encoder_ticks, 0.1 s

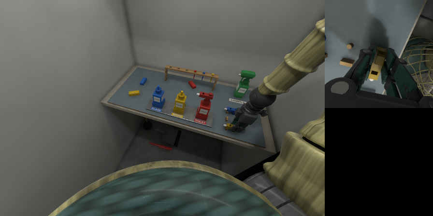R joints 155 25 -34 138 -28 -9 110, 394 -496 52, 0 0 -100, -84 54 0, 21. Torso joints 659. Camera 126 -18 643, 63 -14 -76, -22 -97 0
3809,2329,1660,3617,1724,1951,3301,21,659

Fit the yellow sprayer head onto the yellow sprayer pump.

3832,2329,1656,3620,1700,1933,3321,0,659
